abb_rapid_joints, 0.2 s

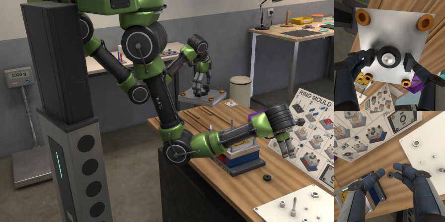R joints 55 9 110 60 -103 91, 458 -520 982, 42 -5 -91, -60 -76 -24, 18, tips 0 -18 146, 12 16 147, -12 17 147. L joints -26 30 99 -22 -100 -150, 592 12 1050, -10 -2 -99, 96 25 -10, 90, tips 0 50 145, 12 -57 147, -12 -57 147. Torso joints 661. Base. Camera -516 -1028 1611, 59 70 -41, 75 -66 -5
T_ROB_R: MoveAbsJ [55.1,9.1,109.5,59.8,-103.2,90.9], vmax, fine, tool0;
T_ROB_R: g_MoveTo 17.7;
T_ROB_R: Set_thumb [0.0,-18.1,145.7];
T_ROB_R: Set_index [11.5,16.5,146.8];
T_ROB_R: Set_middle [-11.5,16.8,146.6];
T_ROB_L: MoveAbsJ [-25.5,30.0,98.8,-21.7,-100.3,-149.5], vmax, fine, tool0;
T_ROB_L: g_MoveTo 90.2;
T_ROB_L: Set_thumb [0.0,50.2,144.8];
T_ROB_L: Set_index [11.5,-57.1,146.6];
T_ROB_L: Set_middle [-11.5,-57.1,146.8];
Set_torso [660.8];
Set_base [0.0,0.0,0.0];

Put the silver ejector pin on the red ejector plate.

T_ROB_R: MoveAbsJ [61.2,10.5,108.4,52.7,-101.0,106.5], vmax, fine, tool0;
T_ROB_R: g_MoveTo 17.9;
T_ROB_R: Set_thumb [0.0,-18.4,145.6];
T_ROB_R: Set_index [11.5,16.4,146.9];
T_ROB_R: Set_middle [-11.5,17.4,146.6];
T_ROB_L: MoveAbsJ [-25.5,30.4,99.3,-21.8,-101.2,-149.8], vmax, fine, tool0;
T_ROB_L: g_MoveTo 75.7;
T_ROB_L: Set_thumb [0.0,3.2,133.1];
T_ROB_L: Set_index [11.5,-14.0,141.6];
T_ROB_L: Set_middle [-11.5,-14.0,141.7];
Set_base [0.1,0.0,0.0];
